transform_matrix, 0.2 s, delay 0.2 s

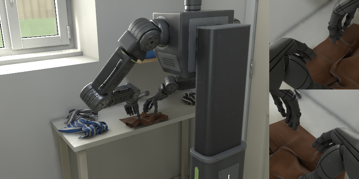R 427 -52 845, -5 27 -96, 98 20 0, 62, tips 13 2 105, 18 76 106, 3 77 105, -11 77 102, -23 75 92. L 426 35 849, -5 -27 -96, -98 20 0, 61, tips 12 -3 105, 18 -76 106, 3 -76 105, -11 -76 103, -23 -76 91. Base. Camera -798 792 1420, 82 -50 -29, -53 -85 -3
right matrix: -0.197 0.979 -0.054 0.427 0.941 0.204 0.270 -0.052 0.275 0.003 -0.961 0.845; gripper: 0.062; thumb: 0.013 0.002 0.105; index: 0.018 0.076 0.106; middle: 0.003 0.077 0.105; ring: -0.011 0.077 0.102; little: -0.023 0.075 0.092
left matrix: -0.197 -0.979 -0.052 0.426 -0.942 0.204 -0.265 0.035 0.270 -0.003 -0.963 0.849; gripper: 0.061; thumb: 0.012 -0.003 0.105; index: 0.018 -0.076 0.106; middle: 0.003 -0.076 0.105; ring: -0.011 -0.076 0.103; little: -0.023 -0.076 0.091
base: 0.000 0.000 0.000

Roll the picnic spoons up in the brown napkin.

right matrix: -0.197 0.979 -0.056 0.427 0.941 0.205 0.271 -0.051 0.276 0.001 -0.961 0.849; ring: -0.010 0.077 0.102; little: -0.023 0.078 0.090
left matrix: -0.196 -0.979 -0.059 0.427 -0.942 0.204 -0.267 0.035 0.274 0.003 -0.962 0.853; gripper: 0.062; thumb: 0.013 -0.003 0.105; ring: -0.011 -0.077 0.103; little: -0.023 -0.078 0.091
